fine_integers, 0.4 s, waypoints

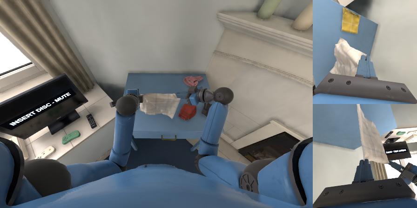R 500 -127 479, 47 68 -56, -82 57 0, 2. L 498 110 478, 74 0 -67, 67 0 74, 2. Base. Head 0 56. Camera 100 0 988, 56 0 -83, 0 -100 0
50021,-12705,47948,-10294,19709,5462,170,49774,11003,47827,17216,17287,7662,200,0,0,0,-1,9816

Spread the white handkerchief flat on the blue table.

50073,-12725,47901,-10295,19713,5456,0,49852,10987,47782,17212,17289,7664,0,-153,-4,-1,0,9818
